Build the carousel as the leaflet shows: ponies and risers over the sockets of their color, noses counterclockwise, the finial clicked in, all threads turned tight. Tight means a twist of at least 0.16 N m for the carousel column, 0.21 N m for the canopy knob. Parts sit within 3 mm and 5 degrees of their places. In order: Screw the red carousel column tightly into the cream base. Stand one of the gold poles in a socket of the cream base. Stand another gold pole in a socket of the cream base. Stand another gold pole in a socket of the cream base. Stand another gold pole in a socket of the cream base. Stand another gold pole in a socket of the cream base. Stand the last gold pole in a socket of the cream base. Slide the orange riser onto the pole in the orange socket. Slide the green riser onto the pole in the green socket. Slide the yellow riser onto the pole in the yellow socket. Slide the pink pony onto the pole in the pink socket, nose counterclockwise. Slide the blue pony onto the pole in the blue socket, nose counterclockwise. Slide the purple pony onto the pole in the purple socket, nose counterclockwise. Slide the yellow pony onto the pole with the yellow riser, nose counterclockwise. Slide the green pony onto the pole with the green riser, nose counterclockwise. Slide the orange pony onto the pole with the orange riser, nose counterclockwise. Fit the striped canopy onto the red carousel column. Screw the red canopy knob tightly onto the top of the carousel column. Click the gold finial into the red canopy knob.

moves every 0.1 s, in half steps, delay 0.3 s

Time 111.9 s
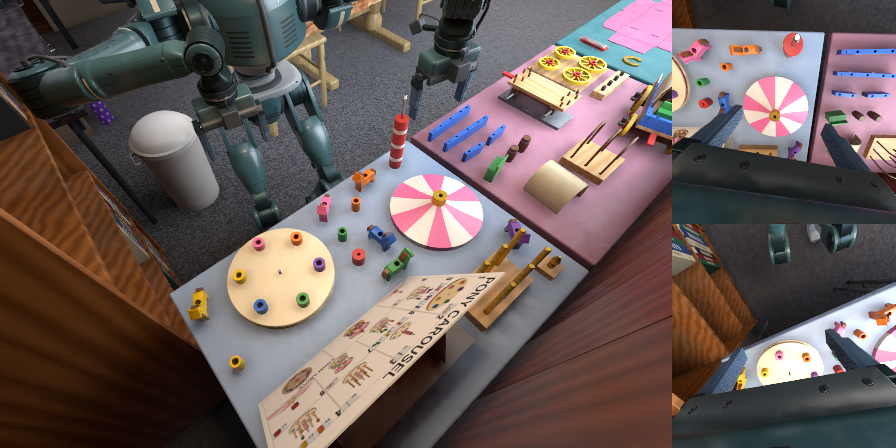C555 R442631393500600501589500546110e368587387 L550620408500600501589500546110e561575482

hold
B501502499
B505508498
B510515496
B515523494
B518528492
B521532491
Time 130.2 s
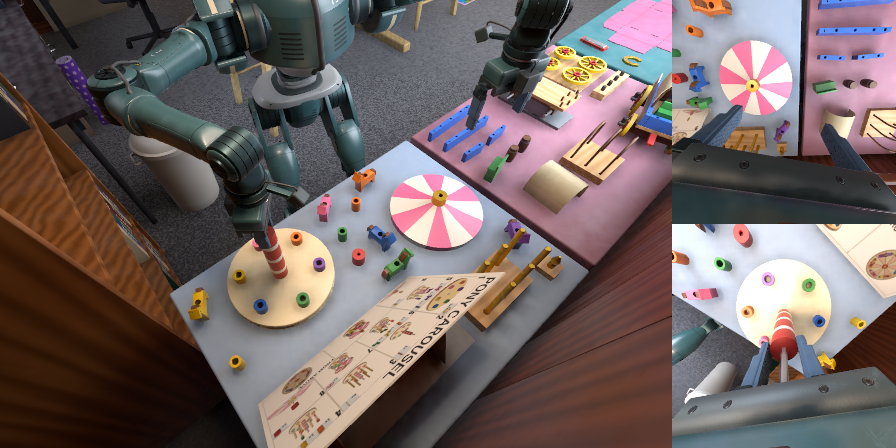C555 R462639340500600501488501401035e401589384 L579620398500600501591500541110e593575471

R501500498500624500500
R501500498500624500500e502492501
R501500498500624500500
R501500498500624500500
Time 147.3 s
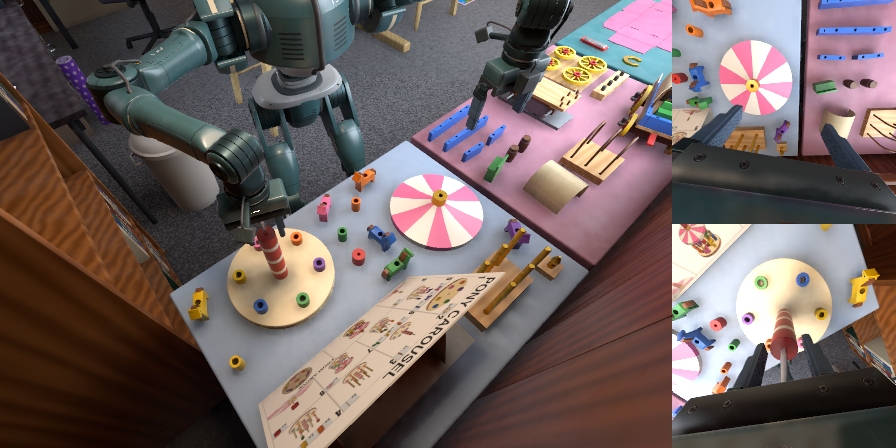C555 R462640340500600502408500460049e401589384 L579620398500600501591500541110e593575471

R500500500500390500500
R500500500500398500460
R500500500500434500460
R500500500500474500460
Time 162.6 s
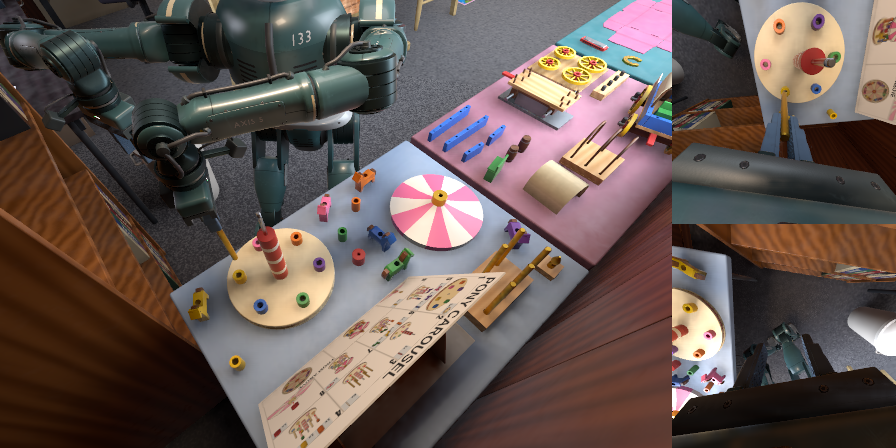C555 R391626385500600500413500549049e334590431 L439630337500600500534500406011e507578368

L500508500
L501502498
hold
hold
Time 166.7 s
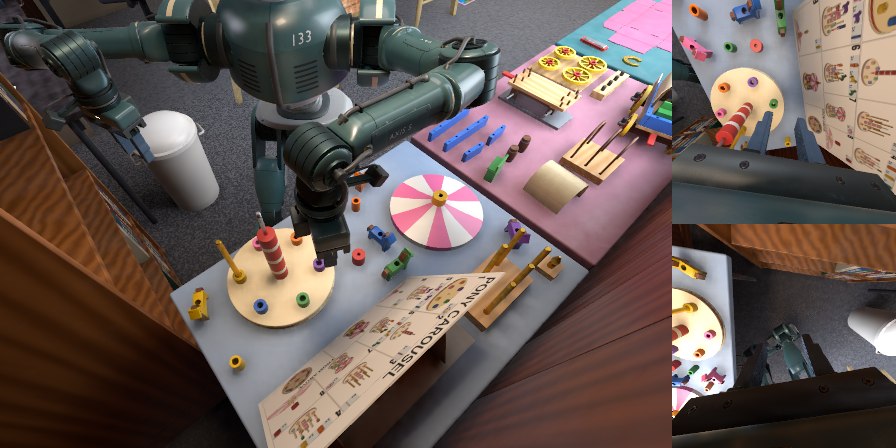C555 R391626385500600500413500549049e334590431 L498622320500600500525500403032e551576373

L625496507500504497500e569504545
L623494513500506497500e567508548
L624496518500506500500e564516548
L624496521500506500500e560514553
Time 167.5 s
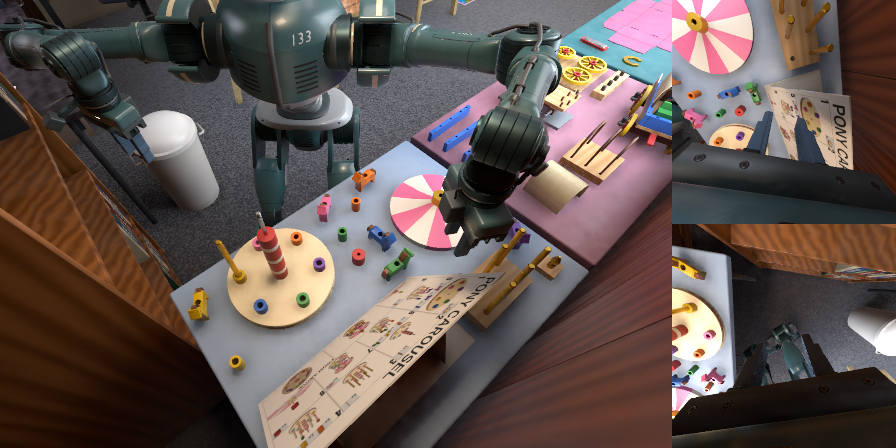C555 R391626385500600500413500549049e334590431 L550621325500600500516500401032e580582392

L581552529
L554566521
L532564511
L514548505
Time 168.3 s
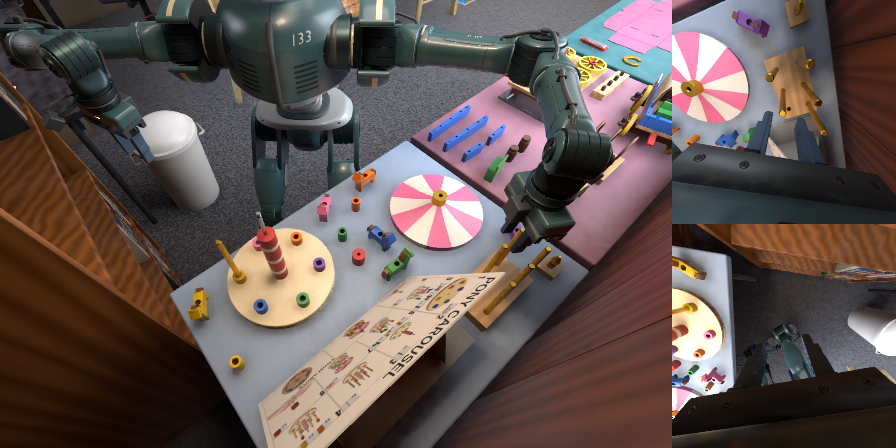C555 R391626385500600500413500549049e334590431 L576638334500600500514500401032e591591407

hold
hold
hold
L498512499500502500500
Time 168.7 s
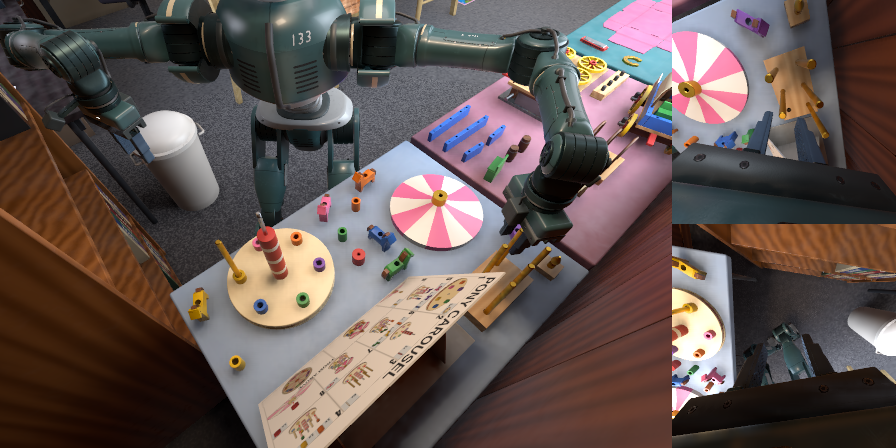C555 R391626385500600500413500549049e334590431 L576639334500600500515500401032e591591407

L498528499
L499548502
L499558502
L499552502
L500536500
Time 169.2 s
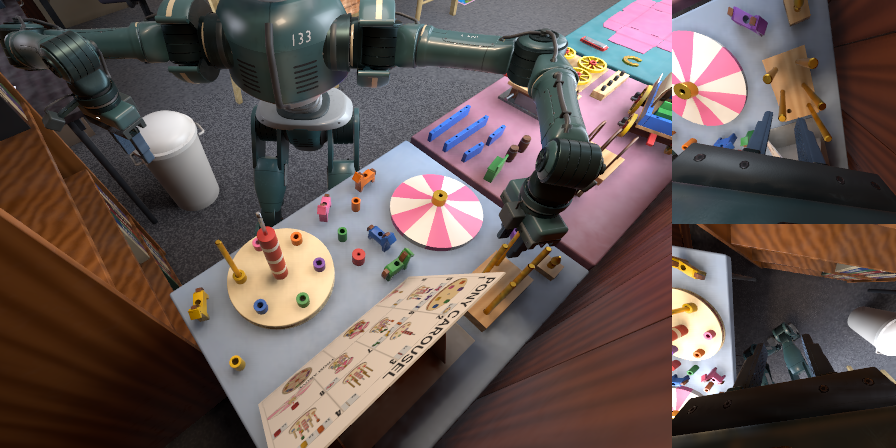C555 R391626385500600500413500549049e334590431 L575644334500600500514500401032e592593407

L500518500
hold
hold
L500500500500500500468
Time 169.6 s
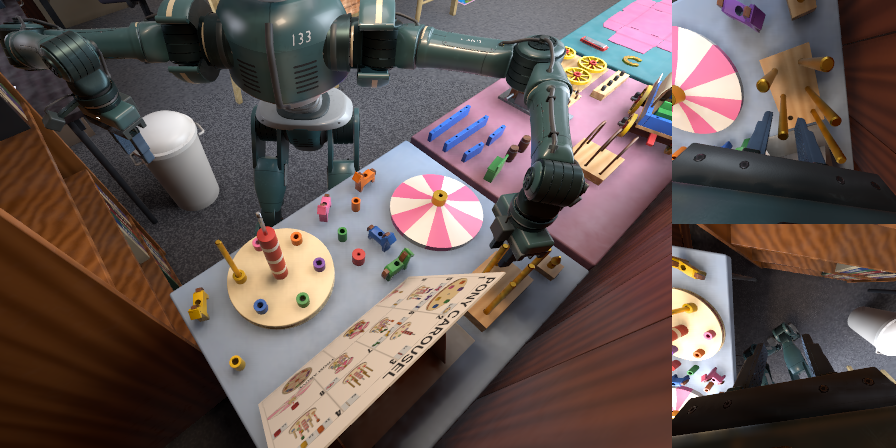C555 R391626385500600500413500549049e334590431 L575652334500600500514500401032e592595407

hold
hold
hold
hold
hold
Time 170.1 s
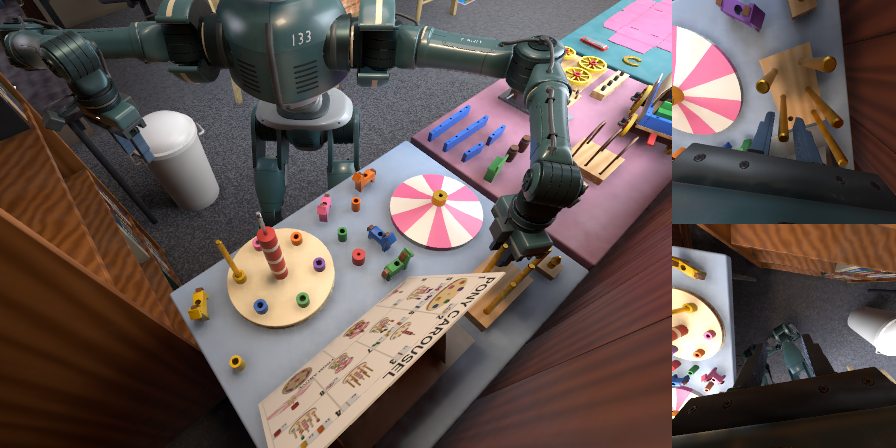C555 R391626385500600500413500549049e334590431 L575652334500600500514500401018e592595407

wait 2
L500488500
L500474500
L500462500
L497456500
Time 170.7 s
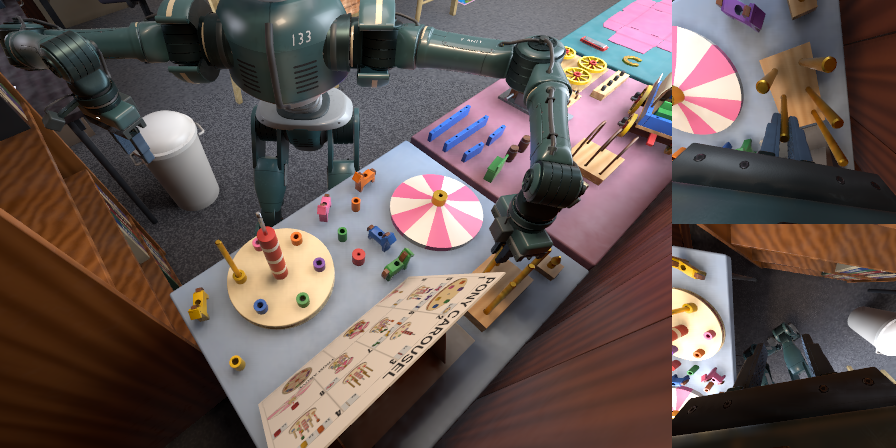C555 R391626385500600500413500549049e334590431 L575652334500600501514501401011e592595407

L479446504
L454440508e495478496
L419450514e491476488
L393468519e487482480
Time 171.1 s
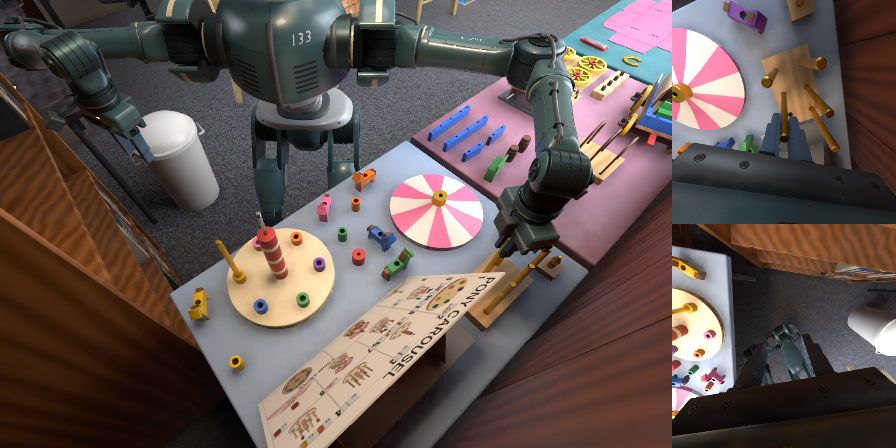C555 R391626385500600500413500549049e334590431 L575644334500600500514500401011e592593407

L379482524e484484475
L374486525e478482469
L374488525e472480461
L372486524e462478451
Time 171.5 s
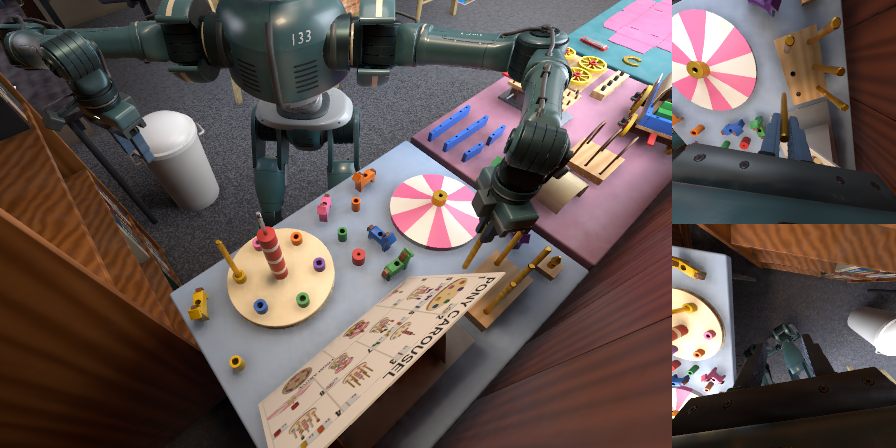C555 R391626385500600500413500549049e334590431 L560635337500600500514500401011e590589405

L375488523e456474449
L375488523e448472446
L375488523e439472444
L372488524e432472444
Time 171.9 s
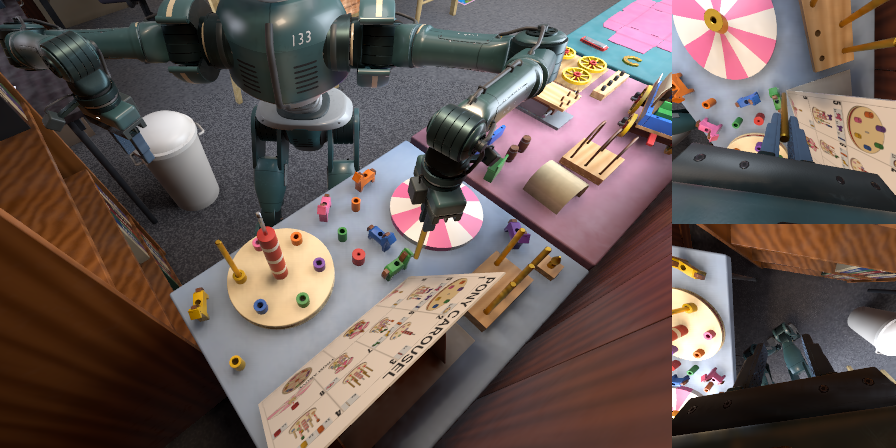C555 R391626385500600500413500549049e334590431 L530632342501600500514500401011e582584394

L372488524e424472445
L374486525e416472449
L375486523e408474453
L375486523e403476459
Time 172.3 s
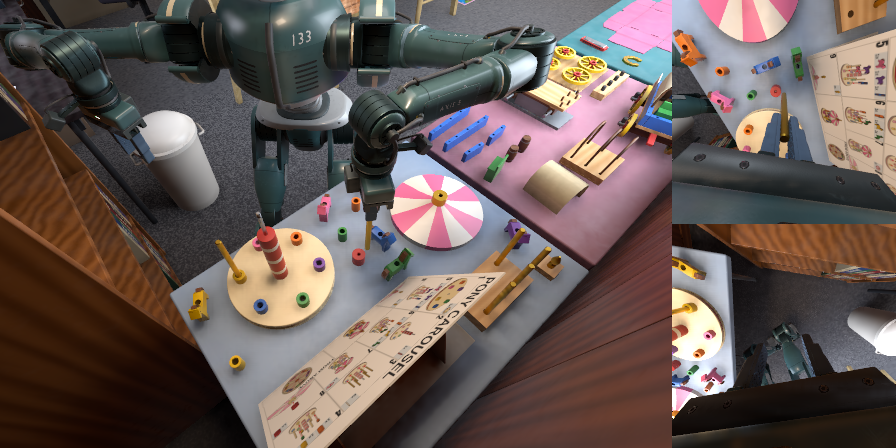C555 R391626385500600500413500549049e334590431 L504630347501600500514500401011e567578382

L375488523e396478465
L375490526e393480472
L376500525
L383514522
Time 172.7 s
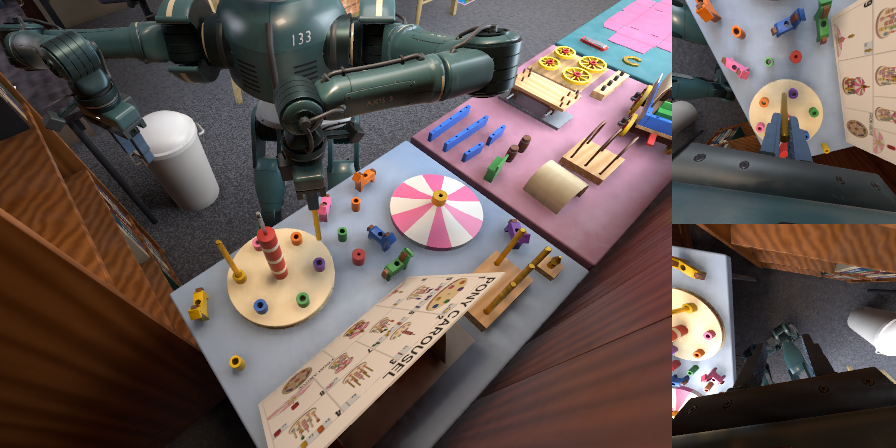C555 R391626385500600500413500549049e334590431 L478627352501600501514500401011e546572373

L407536517
L436550512
L468550506e472518494
L489538502
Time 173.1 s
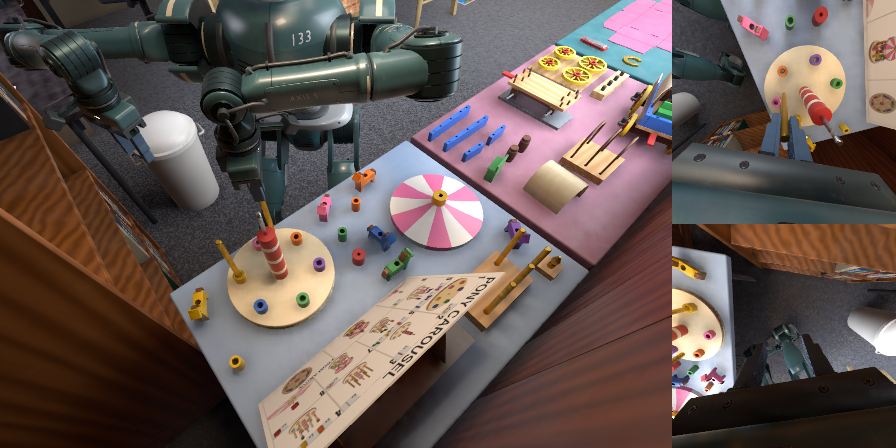C555 R391626385500600500413500549049e334590431 L453628357501600501514500401011e525572369

L500520500
L500508500
hold
hold
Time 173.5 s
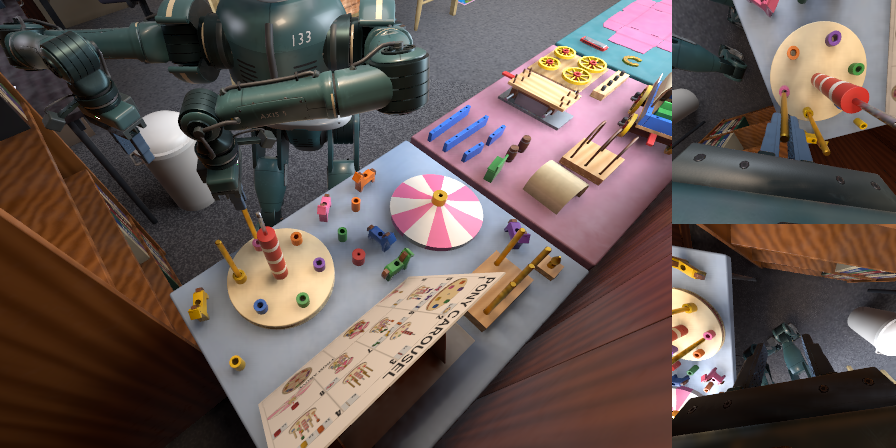C555 R391626385500600500413500549049e334590431 L446637358500600500514500401011e520576367

hold
L502506497
L504514495
L504516498
L502512501
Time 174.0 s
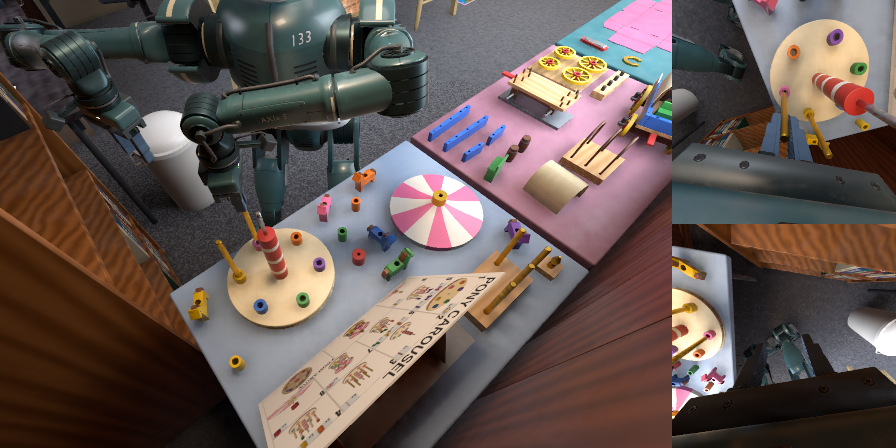C555 R391626385500600500413500549049e334590431 L447638358500600500514500401011e521576367

L500510500
L498510499
L498510499
L500512500
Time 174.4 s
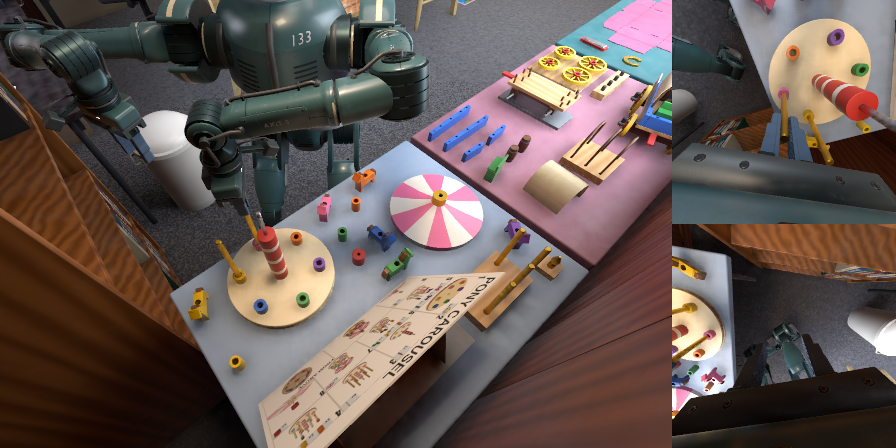C555 R391626385500600500413500549049e334590431 L447641358500600500514500401011e521577367

L500518500499500502500
L500522500
L500520500
L500514500
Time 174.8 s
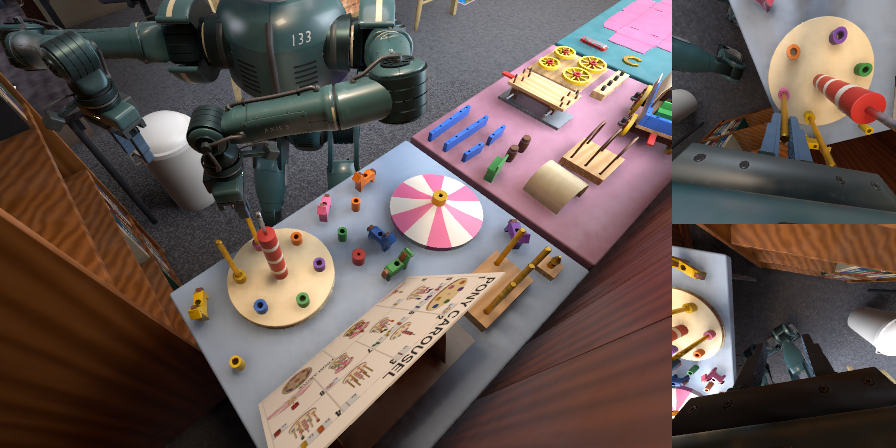C555 R391626385500600500413500549049e334590431 L447643358500600500514500401011e521578367

hold
hold
L500502500500500500514
hold
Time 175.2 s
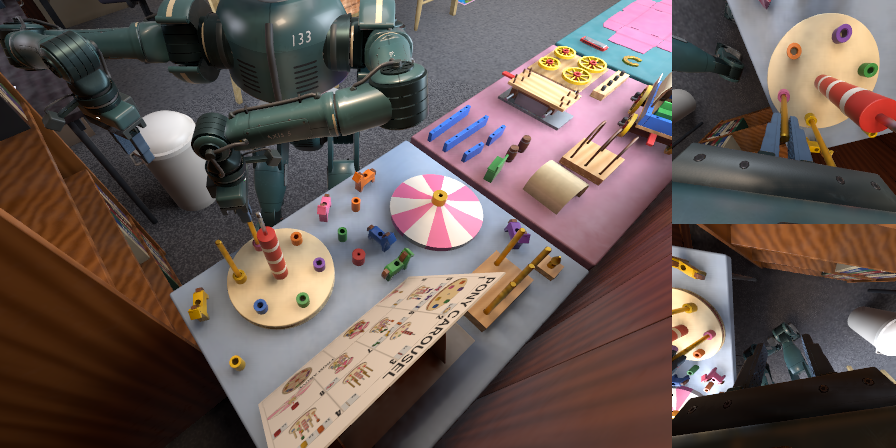C555 R391626385500600500413500549049e334590431 L447646358500600500514500401011e521580366

hold
hold
L500498500
L501486498
L501468498
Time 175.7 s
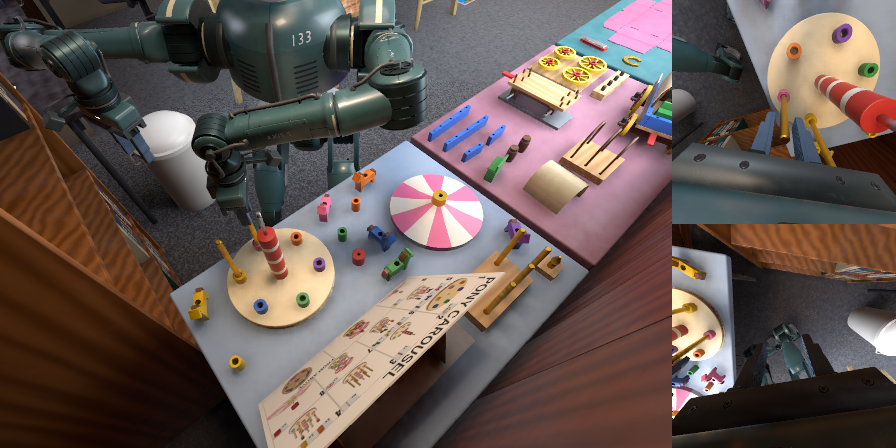C555 R391626385500600500413500549049e334590431 L447647358500600500514500401025e521581366

L507444498e508468509
L516426495500500500507e518458513
L538422486500498500500
L560428480
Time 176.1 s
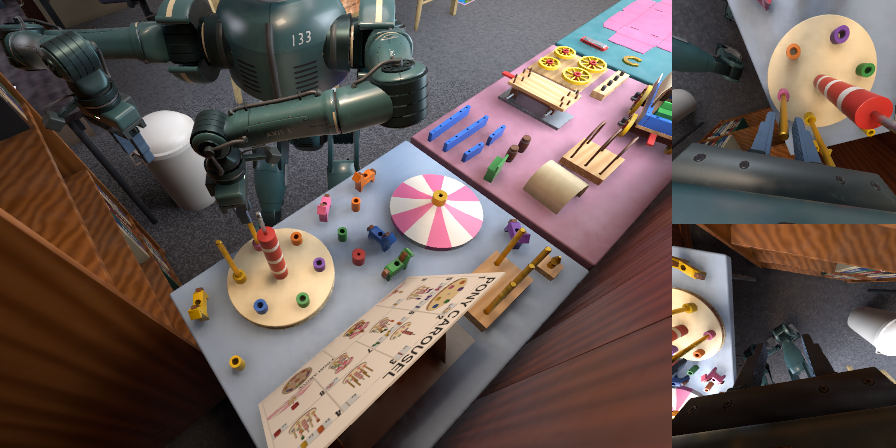C555 R391626385500600500413500549049e334590431 L447642357500600500514500401025e522577367

L583442473500496500500
L601454466501494498500
L613468460501494498500e593496523
L617478458500494500500e592500527
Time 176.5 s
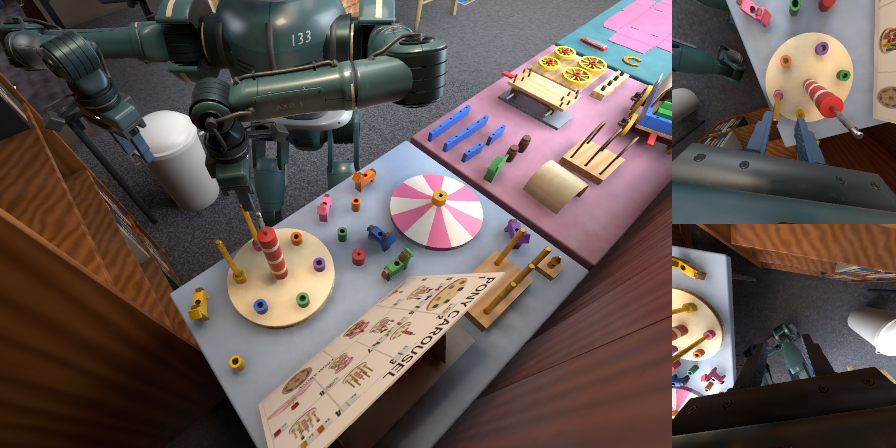C555 R391626385500600500413500549049e334590431 L456627354499600500515500401032e533571370

L620484457500494500500e589506532
L621486459501494498500e583514533
L621488459501494498500e575514534
L620488457498494499500e566512535
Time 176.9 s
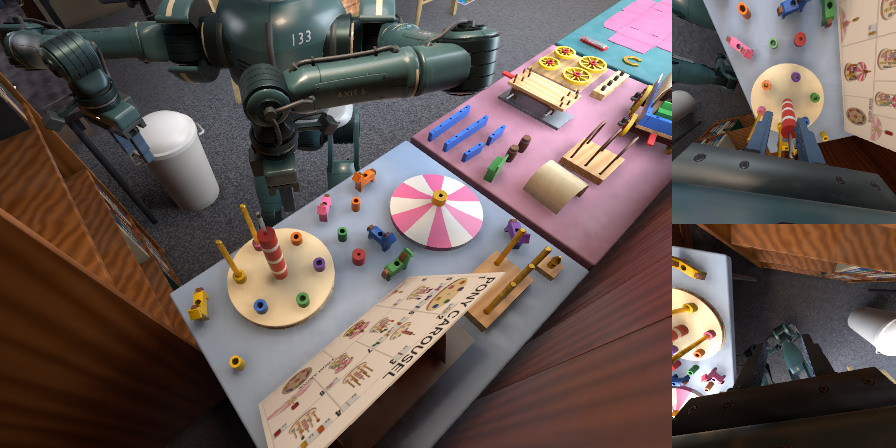C555 R391626385500600500413500549049e334590431 L477621347499600500519500402032e547571374

L620486457498494499500e559514535
L620486457501494498500e550514533
L620486457501494498500e543512530
L620486457498492499500e535510526
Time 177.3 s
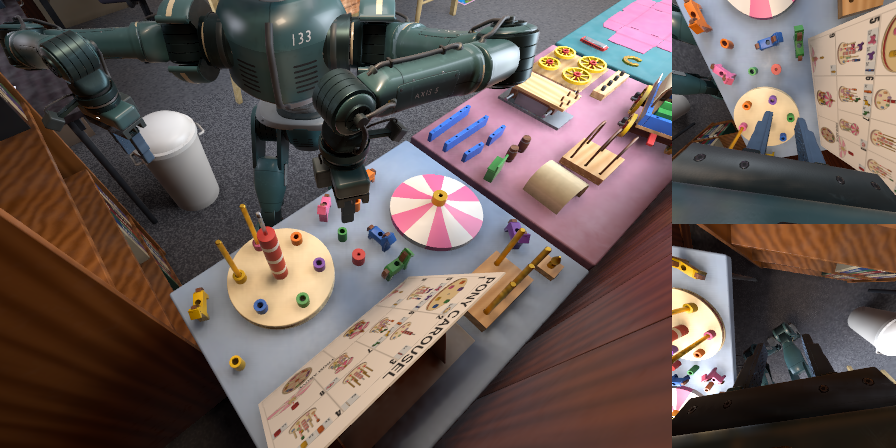C555 R391626385500600500413500549049e334590431 L502618339499600500523501403032e564574381

L620488460498492499500e530510523
L620492460500494497500e523510520
L617500458501494498500e513510510
L614510458500494500500e508510503
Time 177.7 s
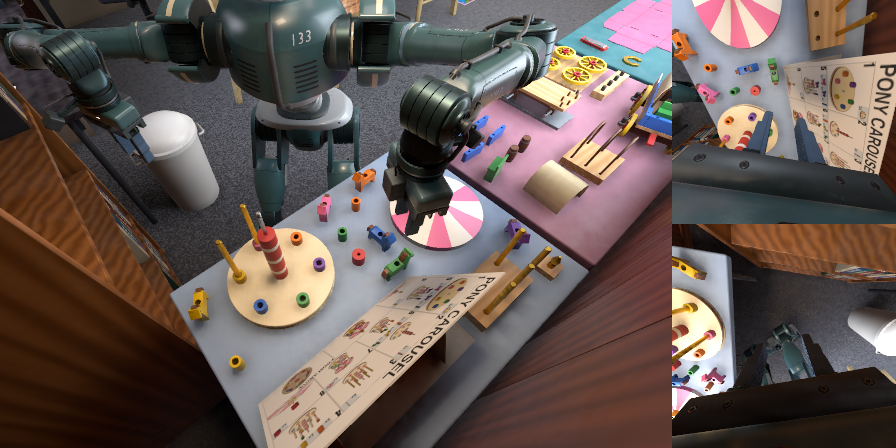C555 R391626385500600500413500549049e334590431 L531615329499600500528501404032e575577388

L606522462498494499500
L595532467498496499500
L580548470
L566564475
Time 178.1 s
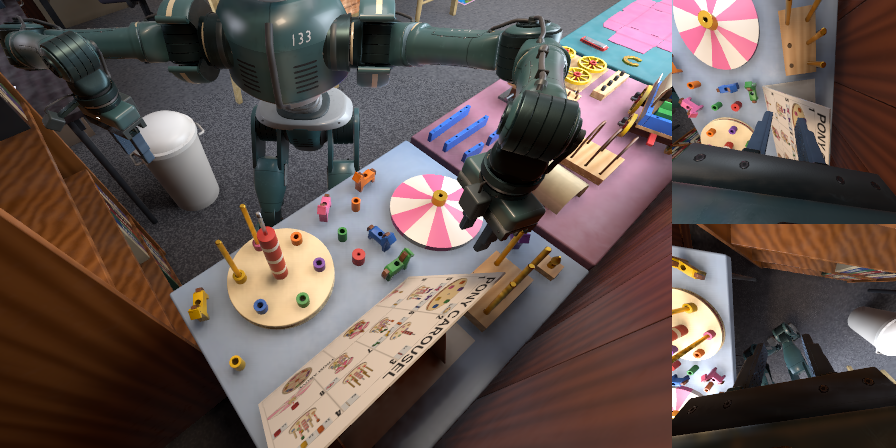C555 R391626385500600500413500549049e334590431 L555616321499600501532501405032e577579390

L546576482
L528580489
L512564494
L504542498e504508501
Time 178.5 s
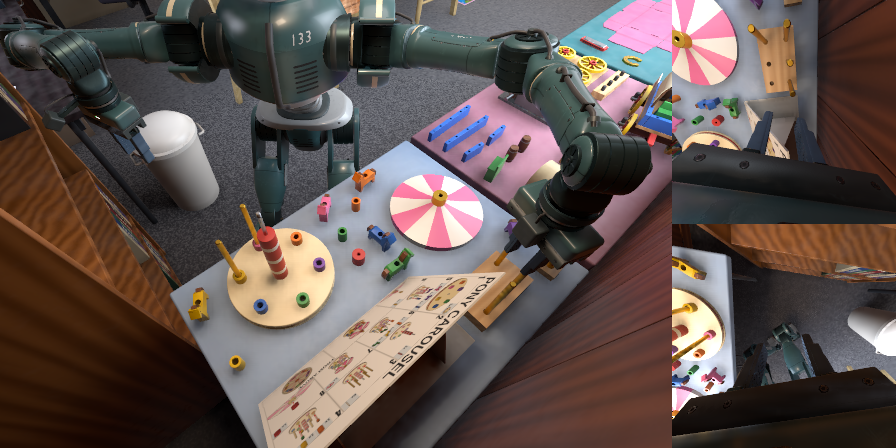C555 R391626385500600500413500549049e334590431 L571627315499600501533501406032e578585389

L500520500
L500506500500498500500
hold
L498500499
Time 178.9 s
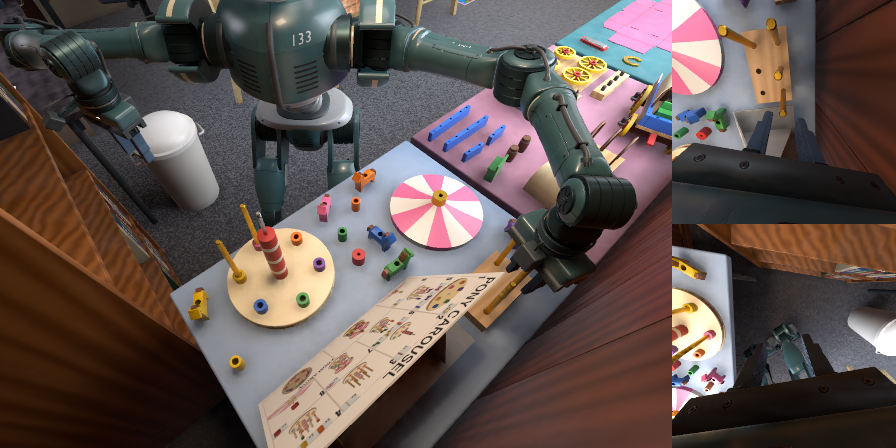C555 R391626385500600500413500549049e334590431 L574638314500600500533501406032e579588389

hold
hold
hold
L499512502
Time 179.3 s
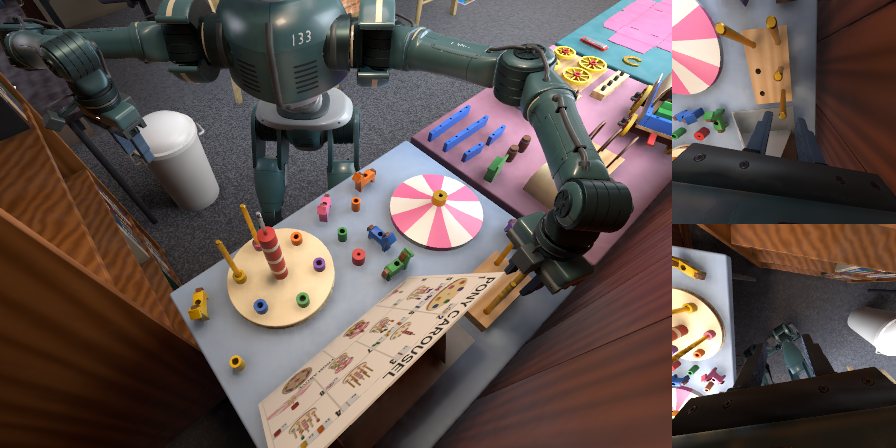C555 R391626385500600500413500549049e334590431 L574639314500600500534501406032e578588389

L499528502
L499546502
L499558502
L499552502
L498536499
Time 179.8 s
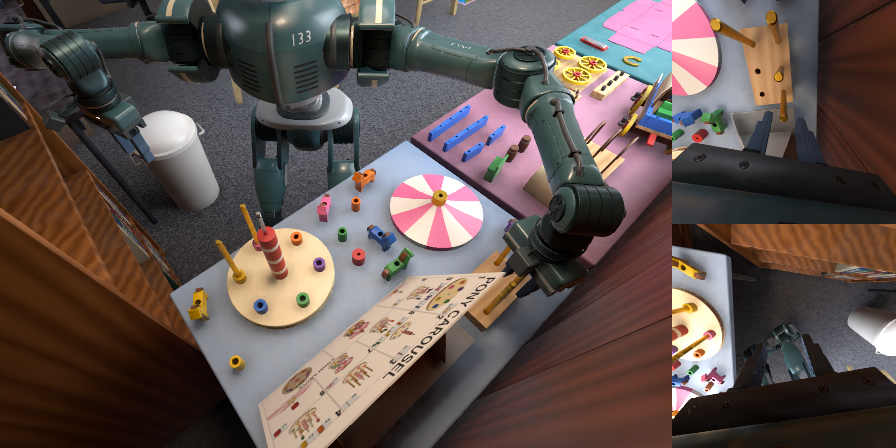C555 R391626385500600500413500549049e334590431 L573644314500600500534501406032e579590389

L498518499
hold
hold
L500500500500500500468
